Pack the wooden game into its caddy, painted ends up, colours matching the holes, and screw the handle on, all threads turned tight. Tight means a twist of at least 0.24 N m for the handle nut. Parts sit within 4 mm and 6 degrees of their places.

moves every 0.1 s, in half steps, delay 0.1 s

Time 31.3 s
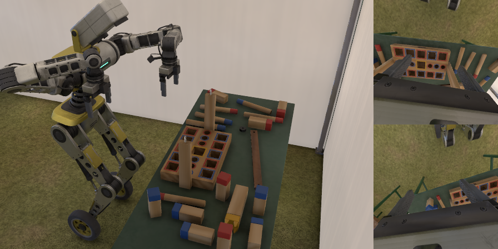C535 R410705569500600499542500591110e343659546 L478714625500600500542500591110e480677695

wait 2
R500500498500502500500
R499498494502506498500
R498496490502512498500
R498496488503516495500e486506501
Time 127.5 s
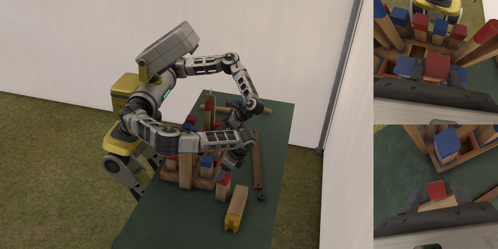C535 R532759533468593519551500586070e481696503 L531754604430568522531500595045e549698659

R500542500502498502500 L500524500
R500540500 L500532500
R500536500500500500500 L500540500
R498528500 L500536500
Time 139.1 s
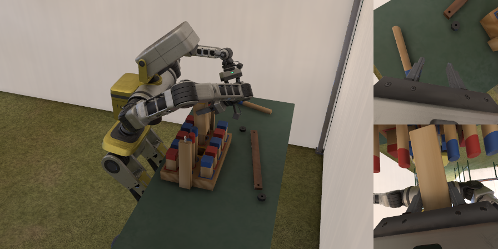C535 R509721591420553528471506405053e495668536 L564762696529587459414505450053e483718745

R496608511493502505500 L552560587473444485500e461520498
R499588504 L541548571477456488500e481514498
R500560502500500500500e517540495 L528532549484470491500e489512498
R502530500 L515514525491486494500
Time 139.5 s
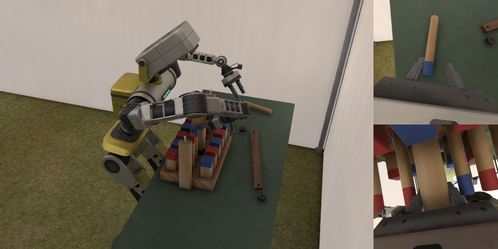C535 R508742594418550526469499405053e504680537 L574775714552575460439501421053e474723745

L505502507497496496500
hold
hold
hold
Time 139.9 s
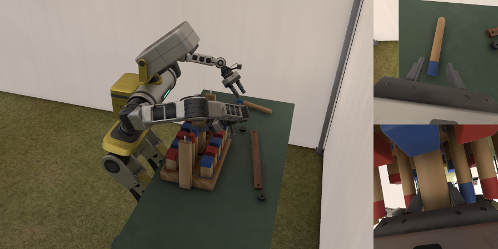C535 R508744594418550527469500405053e505684536 L575775716556573460442500418053e473724744

hold
L502500498
hold
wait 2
R498504498 L500510500
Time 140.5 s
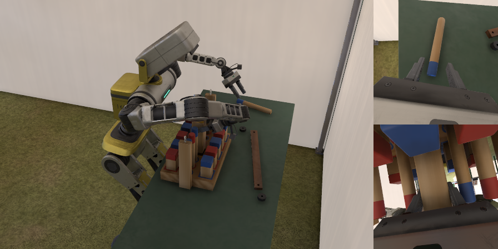C535 R508744594418550527469500405053e505684536 L575775716556573460442500419053e473724744

R498510498502498500500 L498522502
R500516498 L498530502
R502522500 L500534502
R500532500e509528494 L500534502
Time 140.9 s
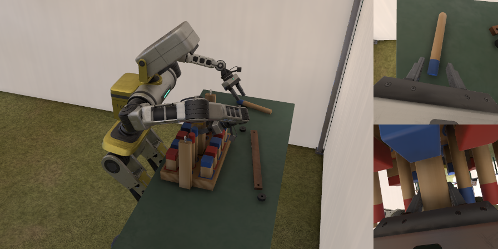C535 R508747593418550526470501405053e506685536 L575781716556573460442500419053e474724744

R500540500e510540488 L500530500
R500536500e509536492 L500524500
R500528500500500500510 L500516500500500502463
R500516500500500500506 L500508500
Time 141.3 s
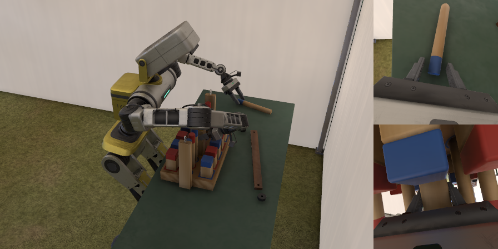C535 R508755593417550526470501405054e508692535 L575787716555573460442500419050e476724744

hold
hold
R500496500 L498498500
R500472500 L499476494500500502500
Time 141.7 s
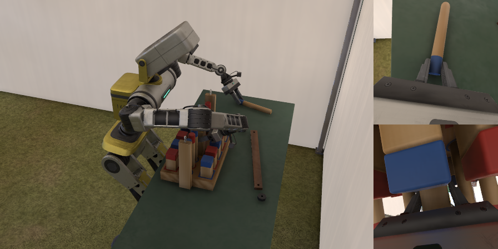C535 R508756593417550526470501405059e508694535 L575787716555573460442500419027e476724744

R500442500 L503450483503500505500e500490502
R500410500 L507434452505500515500e521482502
R500390500 L509430423507498525500e549470502
R500396492501498496500 L508430407510498529500e575466497
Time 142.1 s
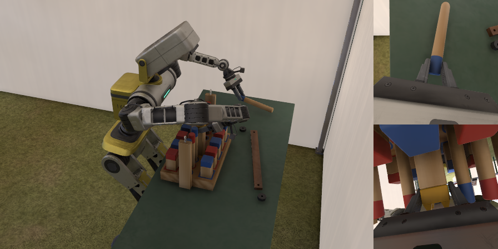C535 R508741593418550526470501405059e505687534 L576776709549579463442497418027e478722745

R502412479505494487500 L502432400511498533500e591472488
R506434450514484469500 L498426398511496535500
R509456421521472453505 L490428400511494536500
R512464398523460440500 L482426402513494536500
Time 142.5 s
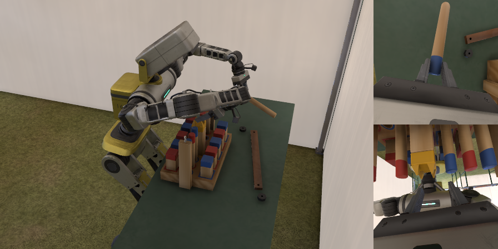C535 R509724585426562524480512403059e497676529 L576760687527592472446490416027e498714742

R516464389524452434504e417482431 L477424405513496536500
R516464385517446433500e414490436 L469422406513496536500
R518462384511442434500e412502438 L463422407515496536500
R518460384506440438500e417512443 L456420411517494535500
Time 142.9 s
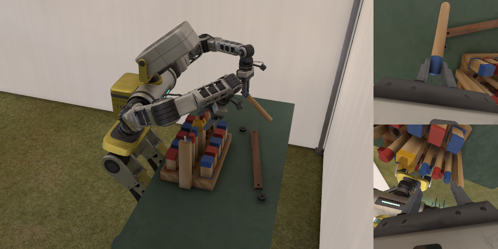C535 R512716561458590513527526407068e479672514 L570743665501599483453485413027e521703730

R520458384498438439500e419518451 L448418415517494535500
R519456382491436443500e415514462 L441418420517496535500e548438413
R520456384485434444503e418522466 L436420423519496535500e537440411
R520456388477434447500e426534468 L430420426519496533500e523434412
